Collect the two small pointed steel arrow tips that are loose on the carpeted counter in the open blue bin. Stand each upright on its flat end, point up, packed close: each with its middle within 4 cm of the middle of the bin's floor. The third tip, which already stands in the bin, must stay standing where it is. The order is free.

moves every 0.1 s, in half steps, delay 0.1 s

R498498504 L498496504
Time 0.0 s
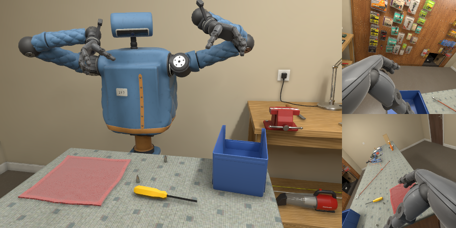C518 R428521498568554451435514425096t517487622i529606624m506607625r482607621e337505541 L548508471483561423402497519096t517513622i529394624m506393625r482393621e588510554

hold
L498498504r501511502
Lr504542495
Lr505563468
Lr504553450
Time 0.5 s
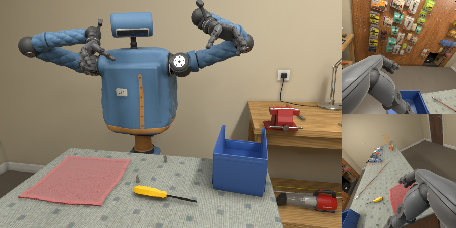C518 R428521498568555451435514425096t517487622i529606624m506607625r482607621e337505541 L548508471483561423402497519096t517513622i529394624m506393625r484420621e588510554

Lr501526455
hold
Lr500501493
Lr500500495
Lr500499496
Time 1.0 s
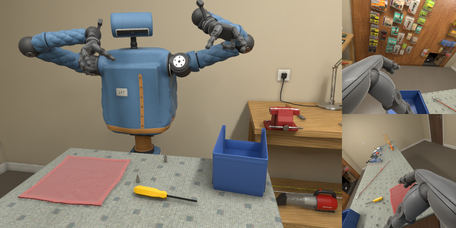C518 R428521498568555451435514425096t517487622i529606624m506607625r482607621e337505541 L548508471483561423402497519096t517513622i529394624m506393625r487461570e588510554

L499500502
L503506499503500499500
L505514498503502499500
L507520494504502500500e506518496
L508526492505502498500e503514497
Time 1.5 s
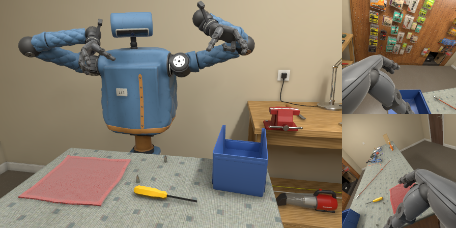C518 R428521498568555451435514425096t517487622i529606624m506607625r482607621e337505541 L548511470482563424402497520096t517513622i529394623m506393625r487460567e588512553

L508532492508504497500e504520495
L505538489508506497500e504526491
L502542486508506497500e503530484
L498548484511508496500e504534482
L494554484511510494500e502538479
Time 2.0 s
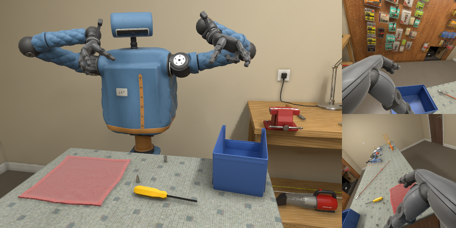C518 R428521498568555451435514425096t517487622i529606624m506607625r482607621e337505541 L550522466481569430403498525096t517513622i529394623m506393625r487460567e590519551

L486556483511512494500e500540474
L478558481512516492500e498540469
L471560481513518490500e495542465
L463558480511520490500e491540461
Re499500502 L454560480512522488500e488538458
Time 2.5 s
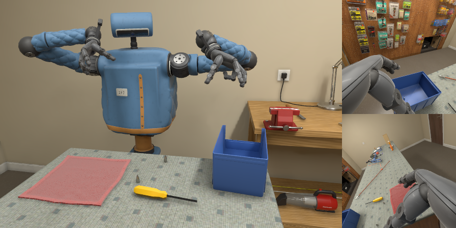C518 R428521498568555451435514425096t517487622i529606624m506607625r482607621e337505541 L545539460477578442408502539096t517513622i529394623m506393625r487460567e589529544

L447556481510524487500e485534454
L438552482509528484500e480532450
L437552485510528482500e480528452
L435546489508528482500e477520453
L433540493506528481500e478512455
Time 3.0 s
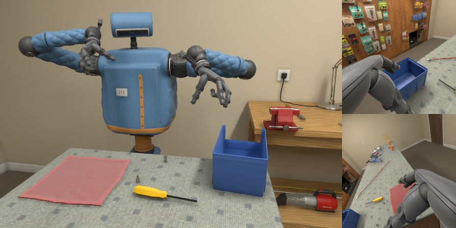C518 R428521498568555451435514425096t517487622i529606624m506607625r482607621e337505542 L529555455477587456421509561096t517513622i529394623m506393625r487460567e585538532

L434534495504528480500e475506457
L438532497502528479500e473506458
L441528500501526478500e476504461
L445524502501526478500e473500462
L451520503501524478500e474496465
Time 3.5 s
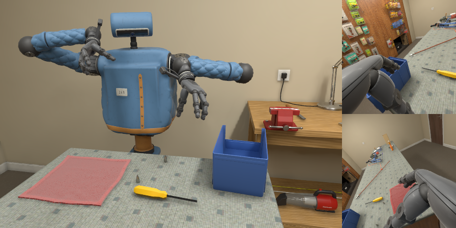C518 R428521498568555451435514425096t517487622i529606624m506607625r482607621e337505542 L512565454484592464443521579096t517513622i529394623m506393625r487460567e578540521

L456518505500522480500e476494470
L461514505499520482500e479492473
L467510505500516485500e480492476
L474510504499514487500e482494481
L481506505498512488500e489494486
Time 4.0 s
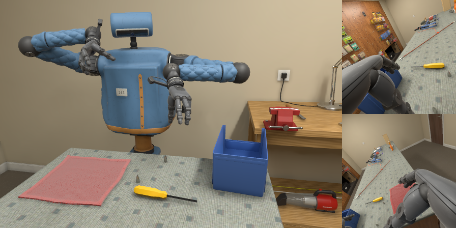C518 R428521498568555451435514425096t517487622i529606624m506607625r482607621e337505542 L502570454495594466463529588096t517513622i529394623m506393625r487460567e572538513

L487504505500508491500e490496489
L490500502500504496500e491498492
L495500502499502497500e493498495
L498500504
hold
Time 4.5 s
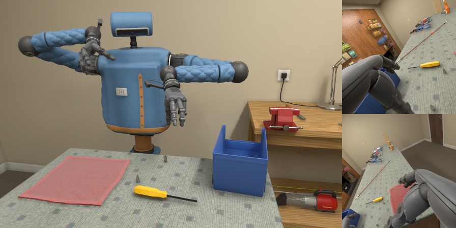C518 R428521498568554451435514425096t517487622i529606624m506607625r482607621e337504542 L499572455499594466470532590096t517513622i529394623m506393625r487460567e570537510

hold
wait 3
L500494504
L499494506
hold
hold
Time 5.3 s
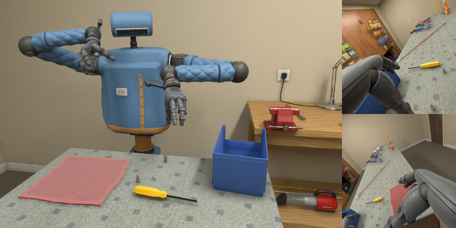C518 R428521498568555451435514425096t517487622i529606624m506607625r482607621e337504542 L499571455498594466470532590096t517513622i529394623m506393625r487460567e570537511

L493510501497500501500t500498501i500501501m500502500
L486528498t500493502i499507501m500507500
L476550494496500500500t500489502i499511501m500512500
L472566494498500499500t500490501i499514501m500512500
L475564493514500497500t500488500i499512500m500512500
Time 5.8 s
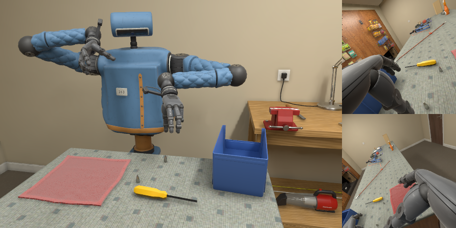C518 R428521498568555451435514425096t517487622i529606624m506607625r482607621e337504542 L496580454498593464470534589085t517505624i528403625m506402625r487460567e567540508

L482552492528500497500t500490500i499511500m500512500
L489536495530500496500t500489500i499511500m500512500
L495526498528500495500t500488500i499512500m500512500
L496520498521500496500t500489500i499506500m500510500
L497516501514500497500t500491500i500505500m500505500
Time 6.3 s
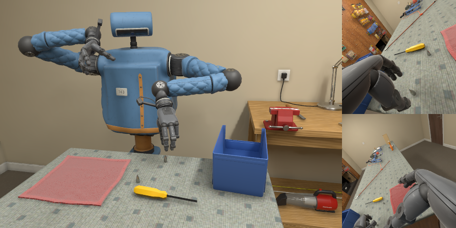C518 R428521498568555451435514425096t517487622i529606624m506607625r482607621e337504542 L492593452502599487470513595051t517488624i526422625m506420625r487460567e561544503

L499508502507500499500t500498500i500503500m500503500
Lt500498500
Lt500497499i500503499m500504499r500500499
Lt500499500i500501500m500501500r500501500
L499498502t500498500i500503500m500502500r500501500
L498504499t500496500i500504500m500504500r500500501
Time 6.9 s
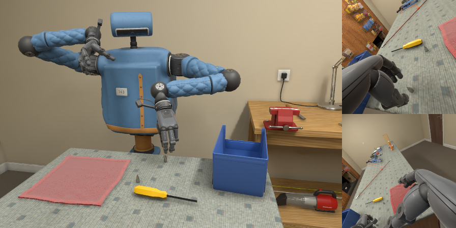C518 R428521498568555451435514425096t517487622i529606624m506607625r482607621e337504542 L492595452503600492471509595038t517481624i526426625m506426624r487460566e559544502

L496510498t500495500i500505500
L495514498t500495500i500505500m500505500
L495518498t500496500i500504500m500504500
L496522498t500496500i500505500m500504500
L498522499t500496500i500505500m500504500
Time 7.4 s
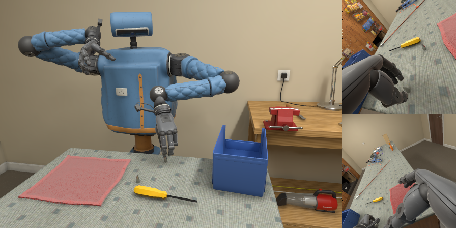C518 R428521498568555451435514425096t517487622i529606624m506607625r482607621e337504542 L491599451503600492471509595026t517475624i525433625m506432624r487460567e558546502

L497518501t500496500i500505500m500504500
L498514504t500496500i500505500m500504500
L499510502t500495500i500505500m500504500
L499506502t500495500i500505500m500504500
L499502502t499495500i500505500m500504500
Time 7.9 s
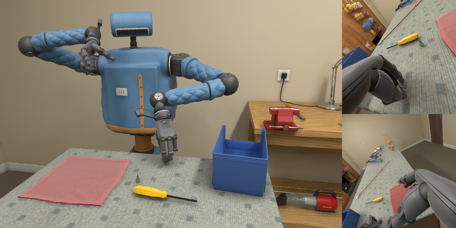C518 R428521498568555451435514425096t517487622i529606624m506607625r482607621e337504542 L491604451503600492471509595013t517469624i525440625m506438624r487460567e557548501

Lt499495500i499505500m500505500
Lt500495500i499505500m500505500
Lt500495500i500505500m500505500
Lt500500499i500501499m500505500
Lt501495498i500503498m500501499r500500499
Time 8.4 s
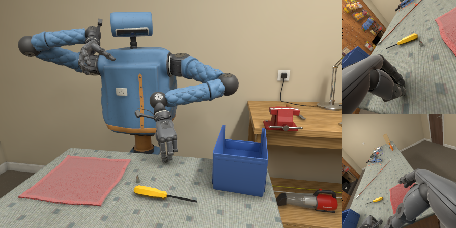C518 R428521498568554451435514425096t517487622i529606624m506607625r482607621e337504542 L491604451503600492471509595003t516465624i524446626m506444625r487460567e557548501

Lt501491497i500505498m500502498r500500497
Lt501490497
Lr500500497
Lt501492498r500500497
L501496503m500503499r500500497
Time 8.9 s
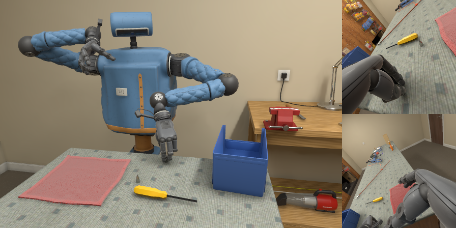C518 R428521498568555451435514425096t517487622i529606624m506607625r482607621e337504542 L491604451503600492471509595001t516463623i524446625m506444624r487460564e557548501

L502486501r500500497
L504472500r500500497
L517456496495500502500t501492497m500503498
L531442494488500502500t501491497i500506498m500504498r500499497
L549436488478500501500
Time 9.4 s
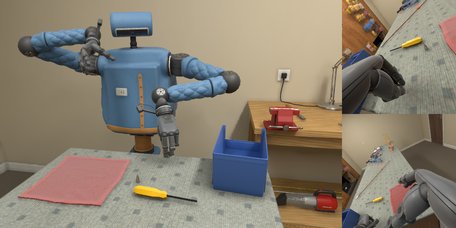C518 R428521498568554451435514425096t517487622i529606624m506607625r482607621e337504542 L494598450502599489471511595001t516463623i524446625m506444624r487460560e559546503

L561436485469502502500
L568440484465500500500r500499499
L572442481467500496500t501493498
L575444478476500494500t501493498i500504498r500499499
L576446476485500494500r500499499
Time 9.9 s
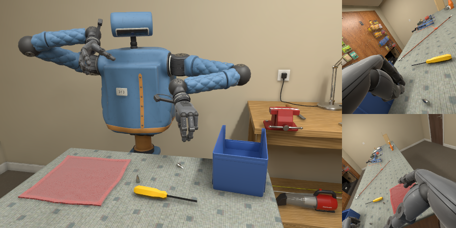C518 R428521498568554451435514425096t517487622i529606624m506607625r482607621e337504542 L512581444503592462472537588000t516459622i524449624m506448623r487458557e574541515

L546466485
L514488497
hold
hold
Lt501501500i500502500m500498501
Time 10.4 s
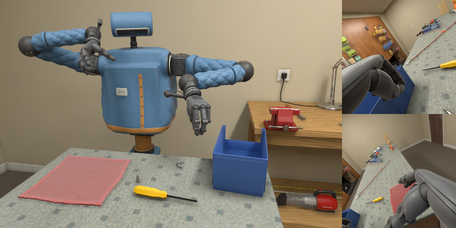C518 R428521498568555451435514425096t517487622i529606624m506607625r482607621e337505542 L520576440505591458472542587000t516458622i524448624m506448623r486457556e579538522

Li500501500r500500501
Lt500509503i501491503m500501499
Lt500522504i502478504m500512482r500501503
L499496502t500541502i504462502m500514464r500501505
Lt501543498i504461498m500507459r500501505
Lt501532496m500498470r500501506
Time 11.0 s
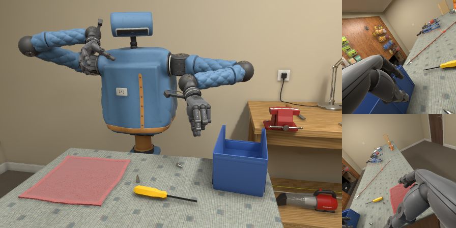C518 R428521498568555451435514425096t517487622i529606624m506607625r482607621e337504542 L520576440505591458472542587031t516488627i526420629m506460597r487458560e579538522

Lt500518496i502482496r500501505
Lm500498495r500501504
hold
Lt500497501i500504501
L497500503501504503500t500491502i499511501
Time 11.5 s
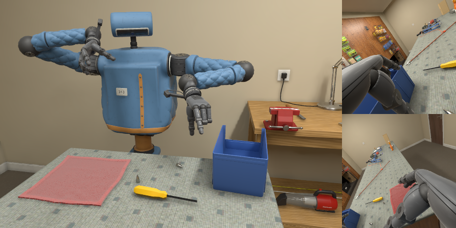C518 R428521498568555451435514425096t517487622i529606624m506607625r482607621e337504542 L520575440505591458472542587070t517513622i529395624m506456575r487460566e579538522

L494504504504508506500t500489502i499511501
L490508502509512508500t500489501i499511498
L484514502512516512500t500490497i499510492
L482518501515522515500t500491493i499511487
L480520500517524516500t500490487i499511486
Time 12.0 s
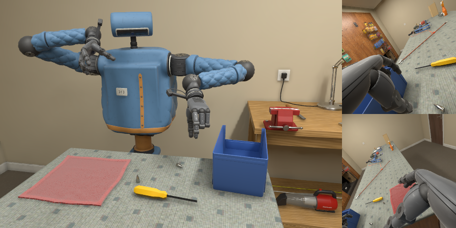C518 R428521498568555451435514425096t517487622i529606624m506607625r482607621e337504542 L517579441493594465479533592044t517497623i527415621m506456575r487460567e581538524

L480520500519526517500t500489486i499510491
L478520501519526517500t500489490i499511496
L478520499520524515500t500489495i499509499
L478522499520526513500t500490498
L478522499520526513500t500498499i500501499
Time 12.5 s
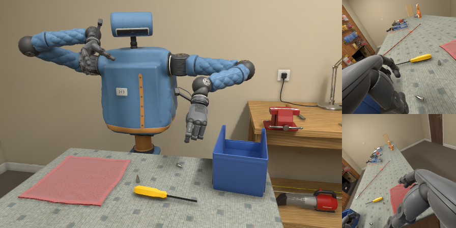C518 R428521498568555451435514425096t517487622i529606624m506607625r482607621e337505542 L511586441473596488499513599020t517480608i526431609m506456575r487460567e581538526

L478524499523524512500t500498499i500502499m500500498r500500498
L480524500524524510500t500501500i500501500m500500499r500500501
L480524500522526510500t500497500m500501500r500500501
L483524499520524509500t500499500i500501500m500500501r500500501
L487522501518520508500t500499500i500499500
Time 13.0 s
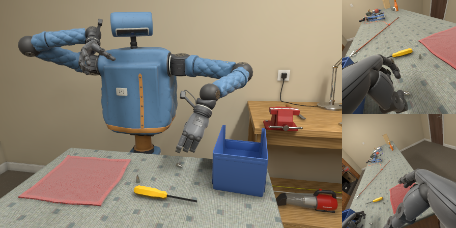C518 R428521498568555451435514425096t517487622i529606624m506607625r482607621e337504542 L505593441463592516523492597015t517476607i526433609m506456574r487460567e577539519

L490522502511512505500i500501500
L492522503504506500500t500499500i500499500
L494514504
L498504504500500500500
hold
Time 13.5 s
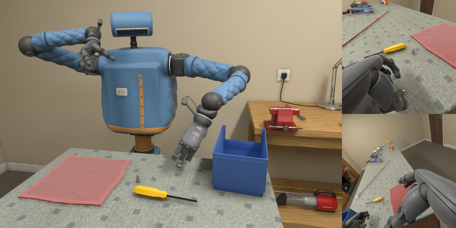C518 R428521498568555451435514425096t517487622i529606624m506607625r482607621e337504542 L503599441463589526531486594014t517475607i526432609m506456575r487460567e573542515

hold
L499506502t500498500i500502500
L497516501
L497524503t500496499i500504499m500500497r500500498
L497526503t500501500i500501500m500501500r500501500
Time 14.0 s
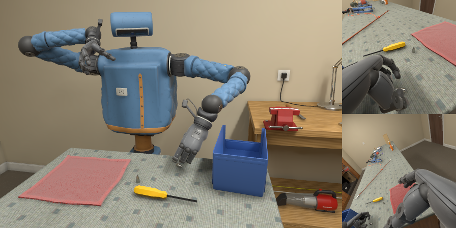C518 R428521498568555451435514425096t517487622i529606624m506607625r482607621e337504542 L503602441462589526531486594012t517473607i526434609m506456575r487460567e573543515

L498526504t500498499i500502499m500500499r500500499
L499522502t500501501i500500501m500500502r500500501
L499516502t500498500i500502500m500500499r500500499
L499510502t500501501i500499501m500500501r500500501
L499506502e497496497
